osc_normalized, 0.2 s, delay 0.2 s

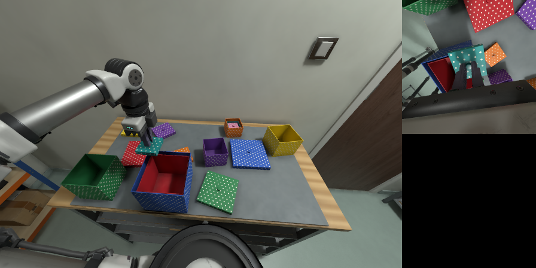R 576 214 230, -1 1 -100, 100 -6 -1, 12. Base. Camera 252 6 587, 72 6 -69, 8 -100 0

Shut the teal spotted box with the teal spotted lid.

[0.170, -0.186, -0.008, -0.013, 0.005, -0.214, 1.00, 0.000, 0.000, 0.000]
